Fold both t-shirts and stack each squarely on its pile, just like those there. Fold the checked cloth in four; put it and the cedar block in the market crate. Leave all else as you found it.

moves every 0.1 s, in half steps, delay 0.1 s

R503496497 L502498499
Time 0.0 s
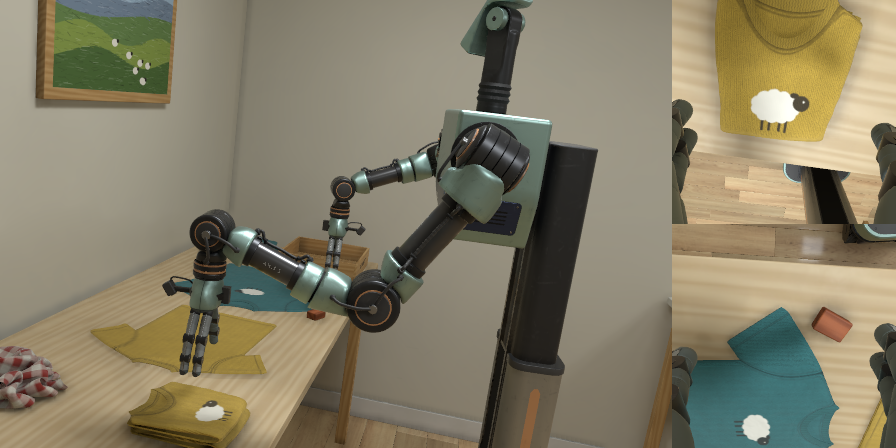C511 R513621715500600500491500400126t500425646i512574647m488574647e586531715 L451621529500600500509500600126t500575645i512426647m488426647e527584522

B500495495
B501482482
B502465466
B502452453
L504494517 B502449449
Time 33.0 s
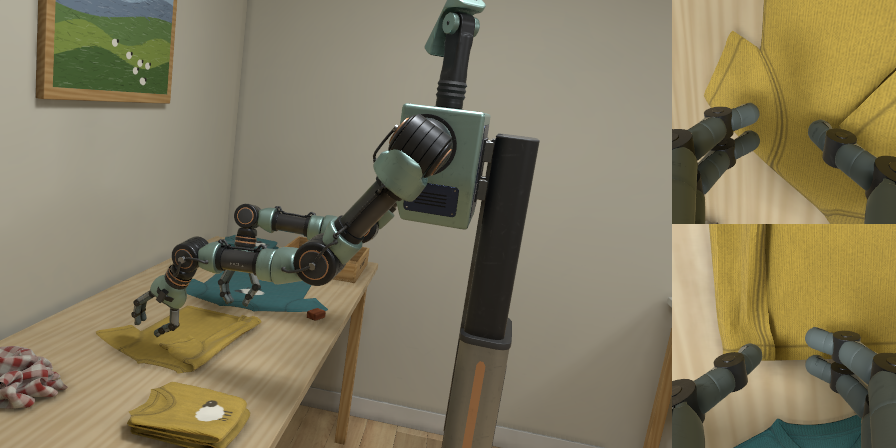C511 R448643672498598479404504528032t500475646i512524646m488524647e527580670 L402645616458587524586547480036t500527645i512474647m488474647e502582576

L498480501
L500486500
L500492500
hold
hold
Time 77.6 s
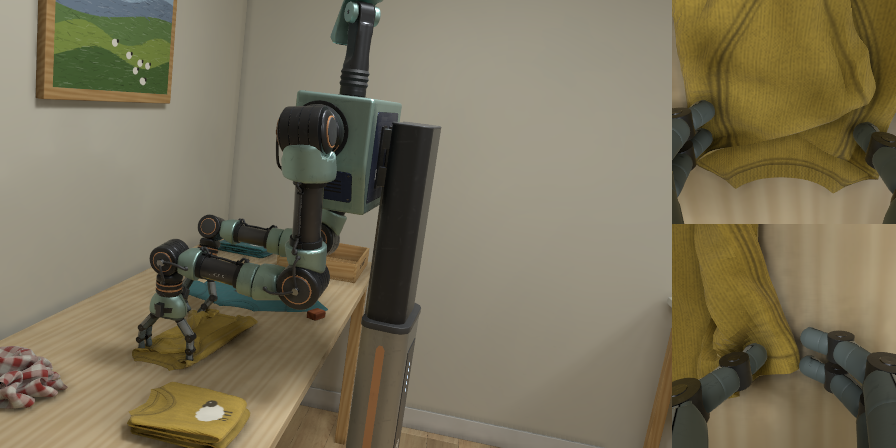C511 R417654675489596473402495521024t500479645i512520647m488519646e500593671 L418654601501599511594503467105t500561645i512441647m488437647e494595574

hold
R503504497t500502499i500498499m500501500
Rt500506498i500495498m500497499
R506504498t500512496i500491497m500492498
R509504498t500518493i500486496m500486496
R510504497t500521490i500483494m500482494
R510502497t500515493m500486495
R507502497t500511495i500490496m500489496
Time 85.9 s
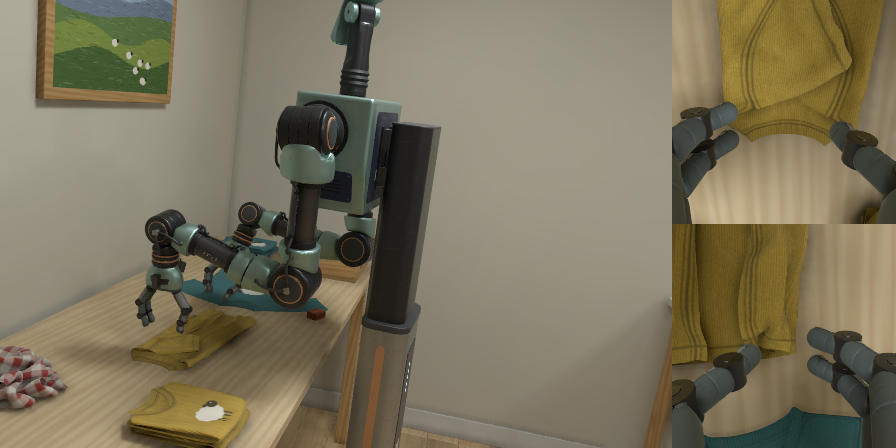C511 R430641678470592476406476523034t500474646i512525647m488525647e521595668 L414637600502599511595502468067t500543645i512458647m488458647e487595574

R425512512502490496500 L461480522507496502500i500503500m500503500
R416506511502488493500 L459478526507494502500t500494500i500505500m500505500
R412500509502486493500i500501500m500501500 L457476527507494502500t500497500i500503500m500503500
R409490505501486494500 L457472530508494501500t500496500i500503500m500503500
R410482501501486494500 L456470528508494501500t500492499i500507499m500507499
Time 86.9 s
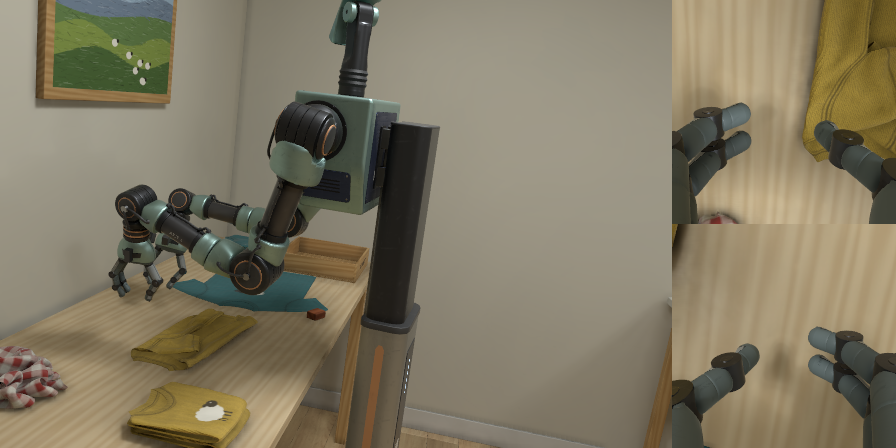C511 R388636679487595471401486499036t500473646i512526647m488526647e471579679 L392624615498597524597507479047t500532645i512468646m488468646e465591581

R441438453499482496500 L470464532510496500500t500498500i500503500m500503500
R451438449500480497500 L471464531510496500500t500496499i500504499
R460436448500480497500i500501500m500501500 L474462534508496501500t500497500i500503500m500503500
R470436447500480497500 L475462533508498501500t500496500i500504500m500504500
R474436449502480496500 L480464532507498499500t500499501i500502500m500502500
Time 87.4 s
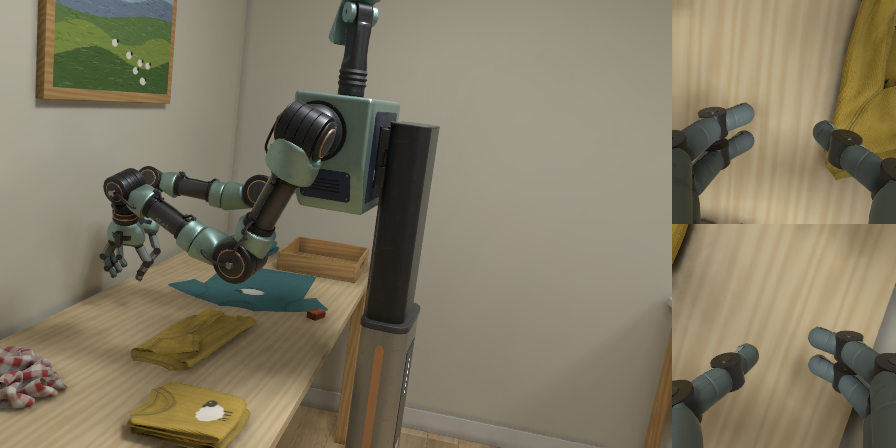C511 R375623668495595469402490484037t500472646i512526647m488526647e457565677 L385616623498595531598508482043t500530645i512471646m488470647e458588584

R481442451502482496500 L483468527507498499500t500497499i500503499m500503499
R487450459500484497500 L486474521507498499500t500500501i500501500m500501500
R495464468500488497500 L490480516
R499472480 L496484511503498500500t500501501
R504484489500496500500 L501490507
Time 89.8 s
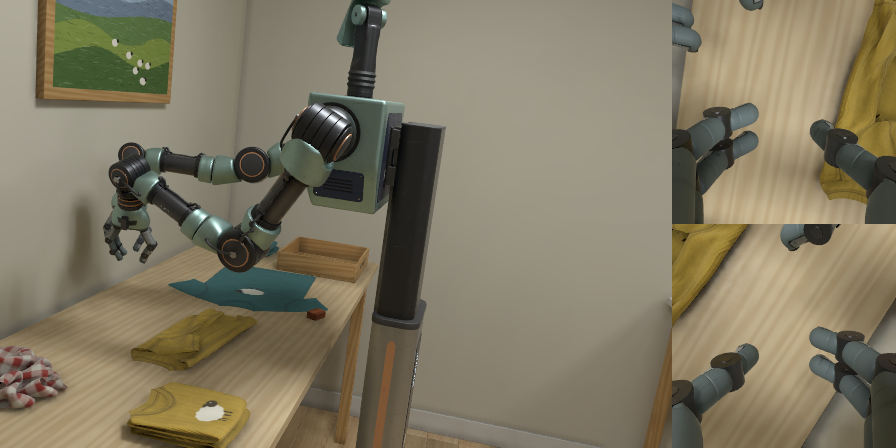C511 R374608655505595470408493462037t500472646i512527647m488527647e451548677 L386608631496593536599508491038t500528646i512473646m488473647e461584593

B481450541
B480445544
B479441548
B478438550
B477435553
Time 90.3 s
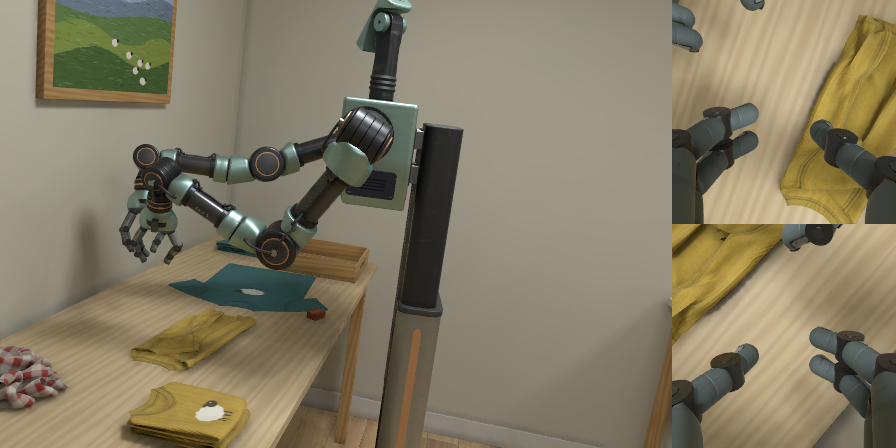C511 R386608655510595471414493449037t500472646i512527647m488527647e459548689 L401608634490593535599508506038t500528646i512473646m488473647e481583607

B475431555
B475430556
B475429557
B475429558
B475429558
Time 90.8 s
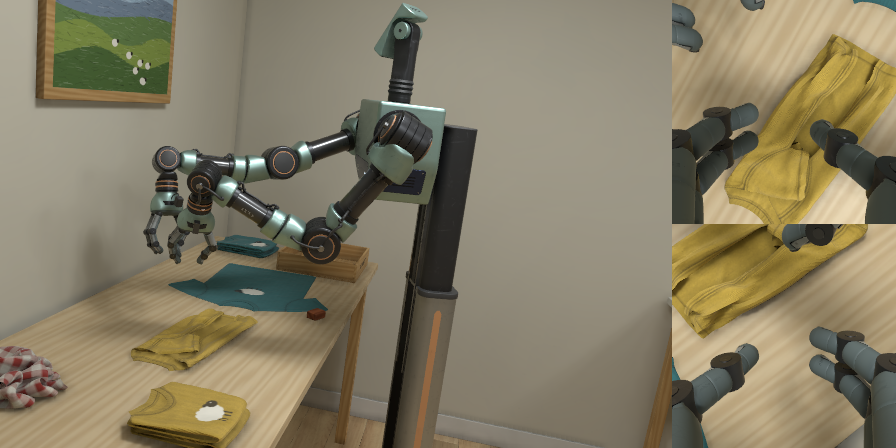C511 R403608660516595474428493431037t500472646i512527647m488527647e467548710 L423607643483593532596508527038t500528646i512473646m488473647e508583636

B475429557
B476431556
B476432555
B477436552
B477438550
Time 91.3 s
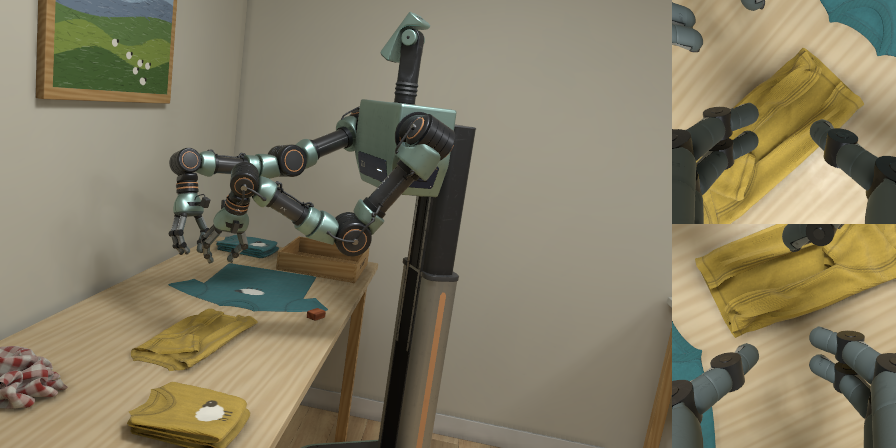C511 R417608667521595478443493418037t500472646i512527647m488527647e470548729 L440608654477593528588508546038t500528646i512473646m488473647e524583664

B479442547
B481447543
B482451539
B484458534
B486464530
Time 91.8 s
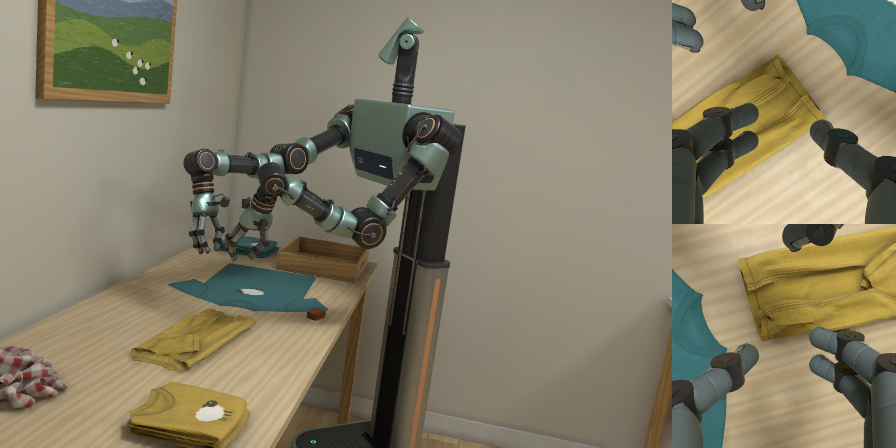C511 R427608675524595481457493410037t500472646i512527647m488527647e469548744 L451608666472593524580508559038t500528646i512473646m488473647e533583688

B489471524
B491477519
B493483514
B496490508
hold
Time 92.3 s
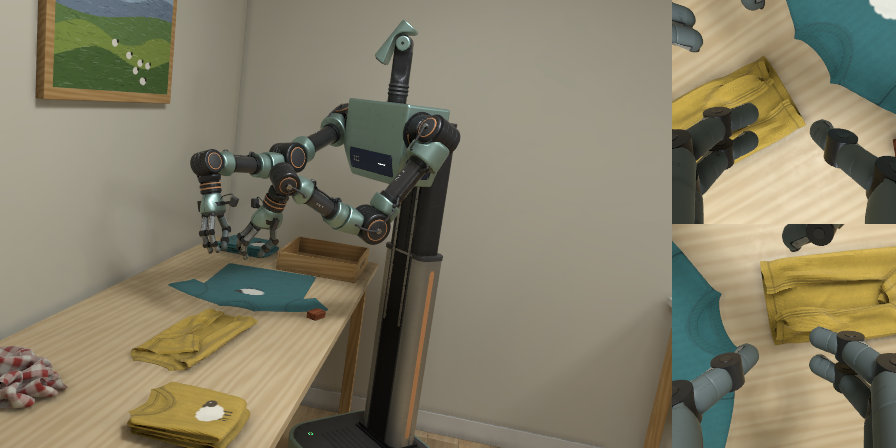C511 R431608679525595483463493407037t500472646i512527647m488527647e468548750 L456608671471593522575508565038t500528646i512473646m488473647e536583698

hold
hold
hold
hold
hold
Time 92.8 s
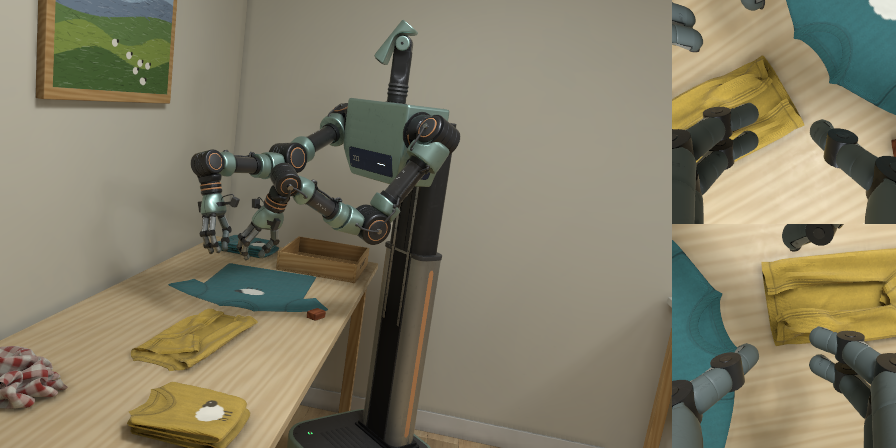C511 R431608679525595483464493407037t500472646i512527647m488527647e468548750 L456608671471593522575508565038t500528646i512473646m488473647e536583698

hold
hold
hold
R503500503
R504506505e497502500 L501506502e497506497
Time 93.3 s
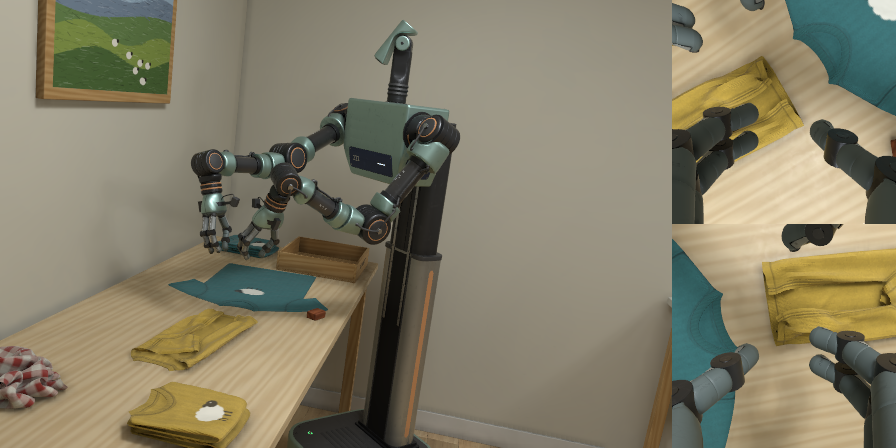C511 R431608679525595483464493407037t500472646i512527647m488527647e468548750 L456608671471593522575508565038t500528646i512473646m488473647e536583698

R504518505e497516500 L503518503e497520497
R504530505e496528498 L503532503e497534497
R503542503e494534499 L501542502e499542498
R501552502e494534499 L500552500e500544497
R503552503e494536499 L501554502e502546499
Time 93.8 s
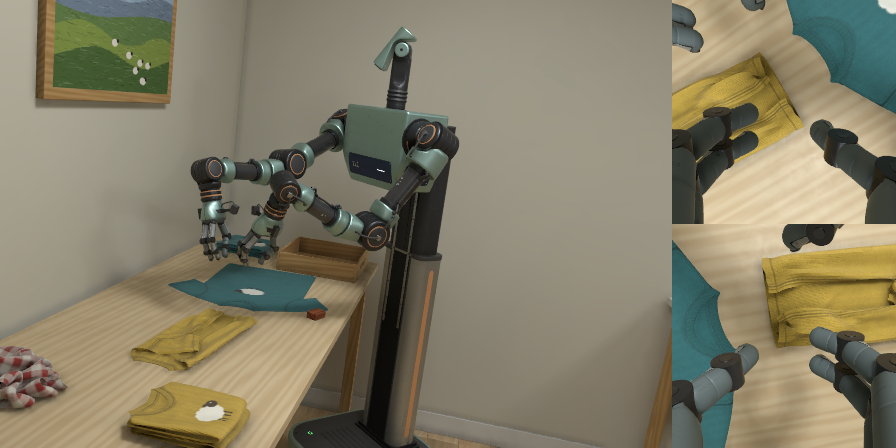C511 R431616679525595483464493407037t500472646i512527647m488527647e468556750 L456616671471593522575508565038t500528646i512473646m488473647e536592698

R503542503e496536498 L501546502e500542497
R504540505e497536500 L503540503e499540498
R504538505e497536500 L501536502e497540497
R503538503e496536498 L501538502e497540497
R503540503e496538498 L501540502e497542497
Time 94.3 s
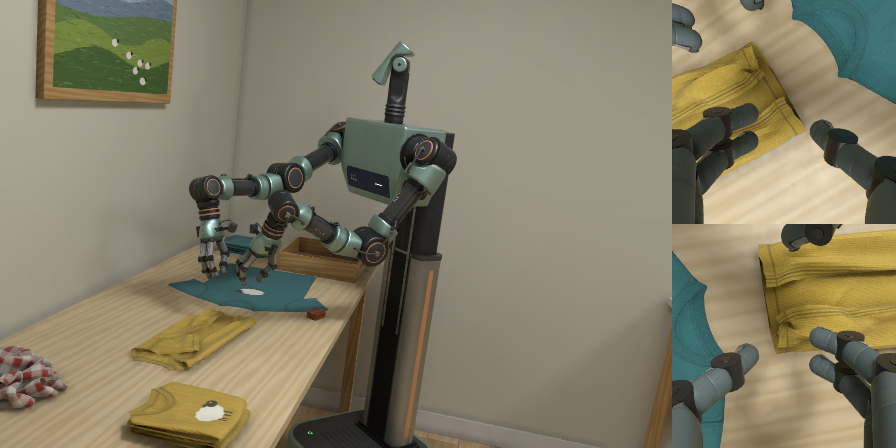C511 R431628679525595483464493407037t500472646i512527647m488527647e468567750 L456628671471593522575508565038t500528646i512473646m488473647e536603698

R503540503e497538500 L501542502e497542497
R504540505e497538500 L501540502e497542497
R503540503e497536500 L501540502e497540497
R503538503e497536500 L501538502e497540497
R503538503e497538500 L501540502e497542497
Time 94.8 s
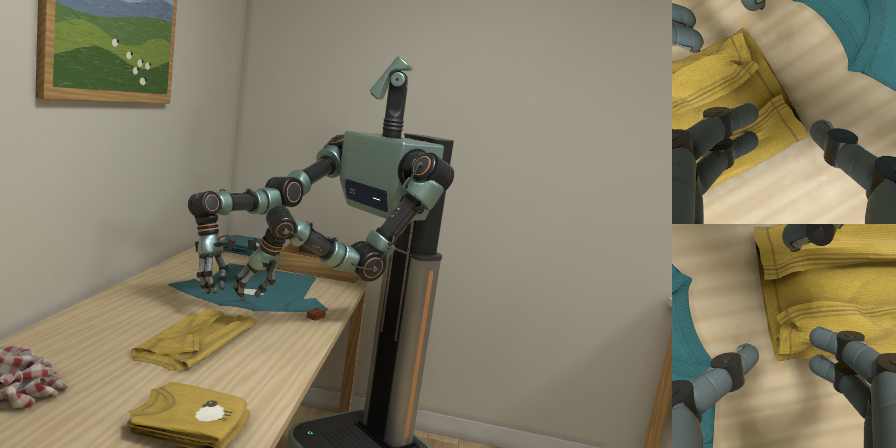C511 R431638679525595483463493407037t500472646i512527647m488527647e468576750 L456638671471593522575508565038t500528646i512473646m488473647e536612698

R503538503e497538500 L501538502e497542497
R503534503e497540500 L501534502e496540495
R503524503e499536498 L501524502e495534497
R503510503 L501510502
hold
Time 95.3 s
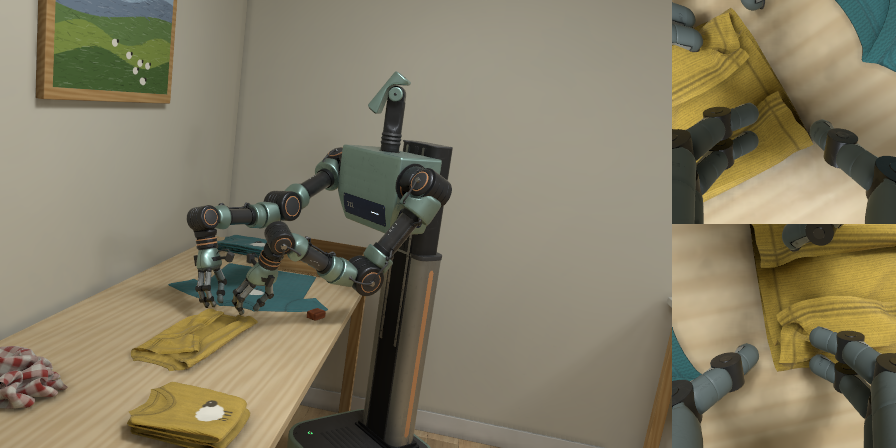C511 R431648679525595483463493407037t500472646i512527647m488527647e468588750 L456647671471593522575508565038t500528646i512473646m488473647e536623698

hold
hold
hold
R504506502499500498500 L503506500
R503510500496502498500 L506512501500500503500
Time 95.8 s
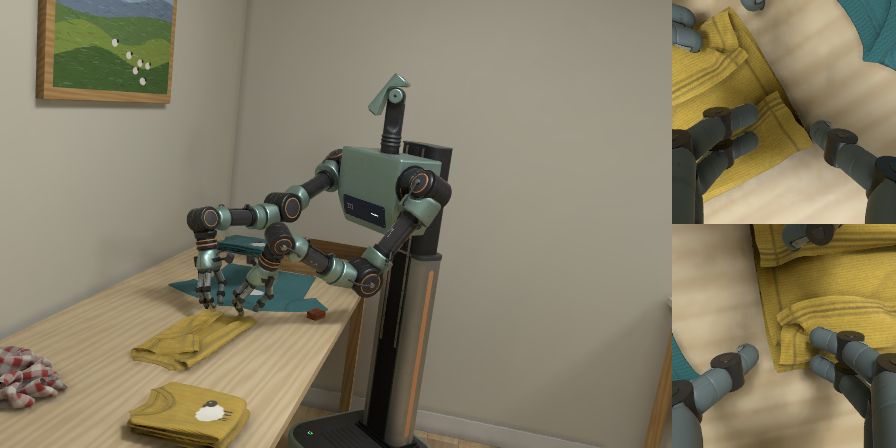C511 R431648679525595483464493407037t500472646i512527647m488527647e468588750 L456648671471593522575508565038t500528646i512473646m488473647e536624698

R504516499496502498500 L506518501501498504500
R504518499496502498500 L506520501499498506500
R504516499496502498500 L506518501
R504512499496502498500 L506516501500500503500
R504508502 L503508500
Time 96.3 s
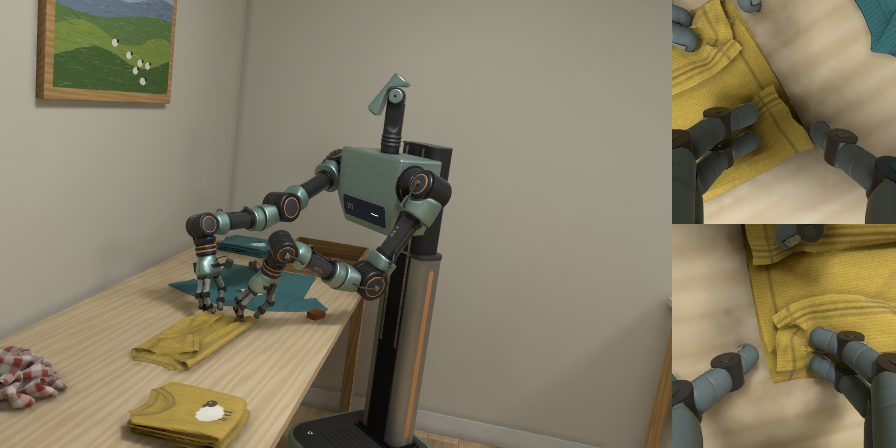C511 R432653678527594479462491408037t500472646i512527647m488527647e467588750 L457653671468592522574511566038t500528646i512473646m488473647e540626699

R503502503497500500500 L501502502501500502500
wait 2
R503496503
hold
R504500502 L501502502
R505504503 L500504503
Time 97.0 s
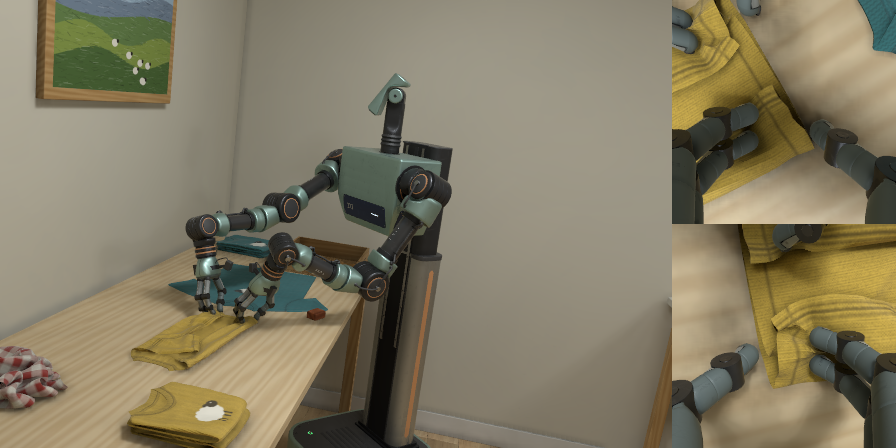C511 R432654678527594478462490408037t500472646i512527647m488527647e467588751 L457654671467592522574511566038t500528646i512473646m488473647e540626699

R507506502 L500506503
R506506501 L498506504
R506506501t500499500 L498508501
L498508501
R504508502
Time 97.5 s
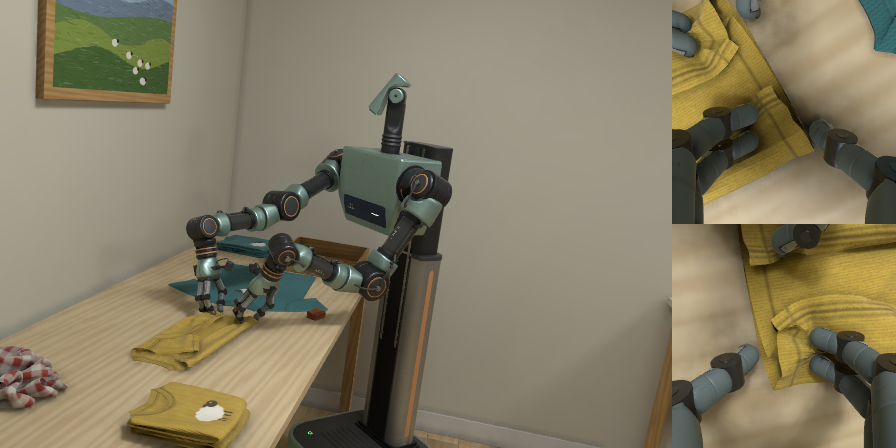C511 R432654677527594478462490408037t500473645i512527647m488527647e467587750 L457654671467592522574511566038t500528646i512473646m488473646e540626699

hold
hold
R504508502t500498501 L501506502
Lm500499501
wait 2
Rt500500501i500498500m500499500 Lt500498500i500501500m500501500
R504508502502500499500t500504499i500496499m500496499 L498506501t500495499i500504499m500504499
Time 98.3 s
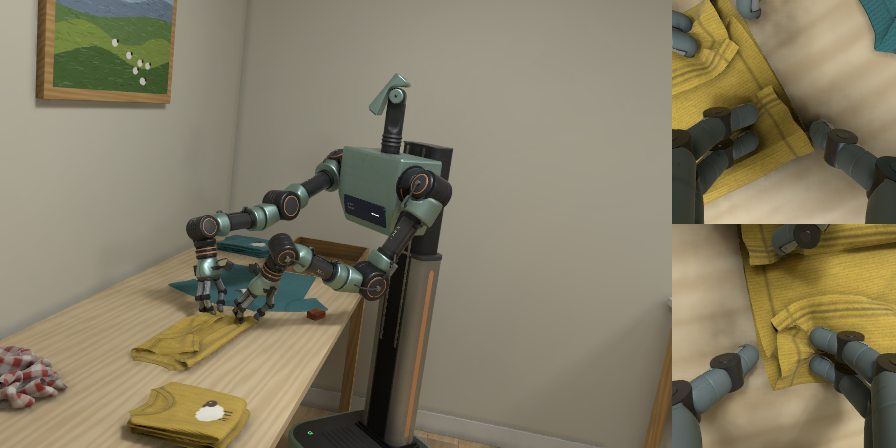C511 R432654677527594478462490408037t500473645i512527647m488527647e467587750 L457654671467592522574511566038t500528646i512473646m488473647e540626699

Rt500509498i500492498m500493498 Lt500490497i500507498m500507498
R503508500t500515496i500488497m500488497 Lt500484495i500511497m500512497
R504506502502500499500t500514495i500488496m500487497 L501506502t500480492i500516495m500517495
Rt500513496i500489497m500487498 Lt500485494m500515496
Rt500506499i500494499 L503504503t500493499i500508499m500510499
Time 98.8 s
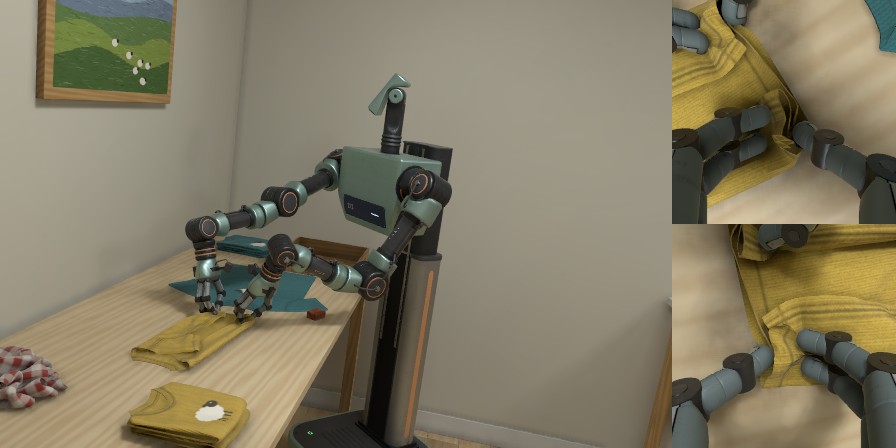C511 R432655676527594479462491408014t500486642i512515644m488518644e465582749 L456655671466592522574511566011t500512641i512485643m488483644e540626699

Rt500500502i500499501m500497501 L501504502t500501503i500501502m500503501
Rt500497503i500501502m500500502 Lt500505504i500498502m500499502
Rt500496503i500502502m500501502 Lt500505504i500498502m500499503
Rt500497502 Lt500505503i500498502m500498503
Rt500497501e492476496 Li500498502m500497503
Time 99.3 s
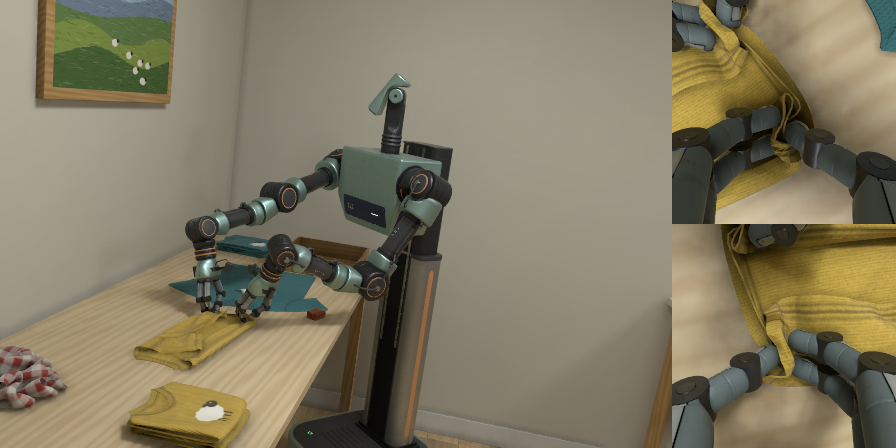C511 R432654677527594479462491408008t500487643i512512645m488512644e465580749 L456655671466592522574512566005t500511643i512488645m488489643e540626699

Rt500498501i500501501m500502502 Lt500502501
Rt500498501i500502501 Lt500502501
Rt500498501 L501506504i500499500
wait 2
Rm500503502 Lt500501500
hold
Lm500496502
Lm500497502
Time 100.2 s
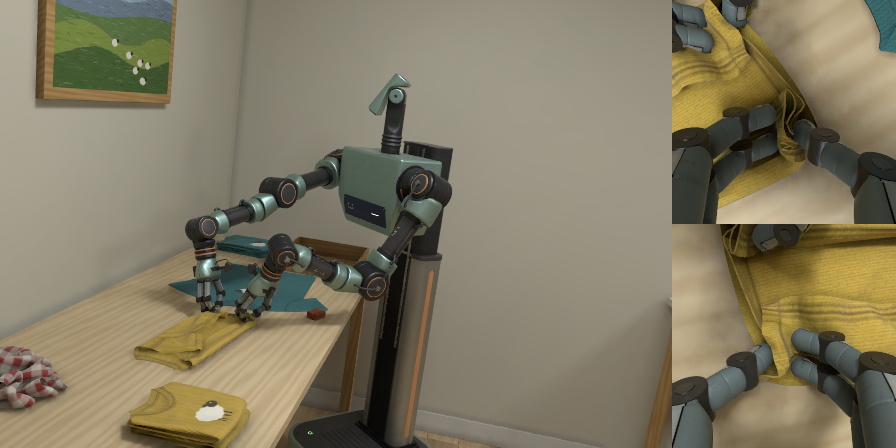C511 R432654677527594479462491408012t500484645i512514646m488512645e463576748 L457654671466592522574512566010t500515645i512486646m488489644e540626699

Rt500503499i500498500m500500501 Lt500496499i500503499m500500501
Rt500506498i500495499m500497500 Lt500495498i500504499m500501501
Rt500507497i500495498
Rt500507497i500495498m500495499 Lt500497499i500503499m500501501
Rt500509496i500493497m500493498 Lt500494498i500505499m500504500
Rt500509496i500492497m500491497 Lt500491496i500507497m500507498
Rt500516492i500487494m500486495 Lt500485493i500512495m500512496
